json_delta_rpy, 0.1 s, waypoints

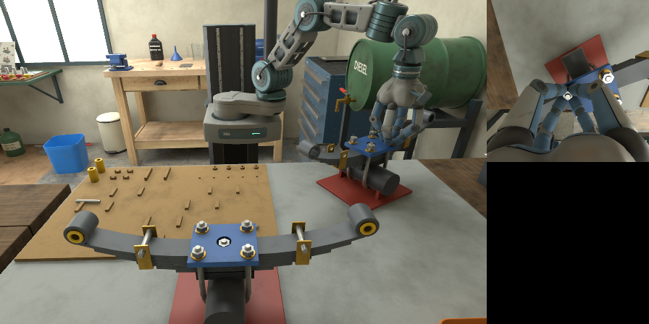R 487 438 166, 0 0 -100, -70 -71 0, 13, tips 0 -16 157, 16 0 157, 0 16 157, -16 0 157. Base. Camera 1216 36 487, -89 1 -46, 2 100 -2

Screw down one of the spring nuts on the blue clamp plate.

{"arm": {"position": {"x": -0.6, "y": -0.3, "z": 1.2}, "rotation": {"roll": 0.0, "pitch": -0.1, "yaw": 0.3}, "grip": 0.00, "thumb": {"thumb_x": 0.0, "thumb_y": 1.3, "thumb_z": -0.7}, "index": {"index_x": -2.9, "index_y": 0.0, "index_z": -1.0}, "middle": {"middle_x": 0.0, "middle_y": -2.4, "middle_z": -1.0}, "ring": {"ring_x": 3.3, "ring_y": 0.0, "ring_z": -0.9}}, "base": {"forward": 0.1, "left": 0.0, "turn_left": 0.0}}
